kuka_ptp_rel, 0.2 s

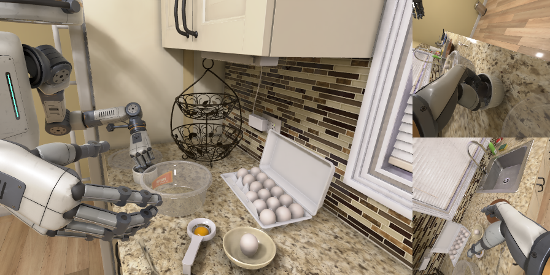R joints 29 19 1 117 -132 82 -97, 513 -95 320, 26 92 -28, 88 -35 -34, 96, tips 15 -12 123, 21 106 124, 4 106 125, -13 107 122, -28 104 102. L joints -38 20 53 113 80 -88 -103, 211 374 39, 28 14 -95, -43 90 0, 20, tips 14 -22 124, 15 -70 125, 6 -44 71, -10 -40 63, -21 -40 57. Torso joints 721. Camera 710 -327 477, -33 88 -34, 93 36 3

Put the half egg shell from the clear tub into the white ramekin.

L: GRIP(4.8)
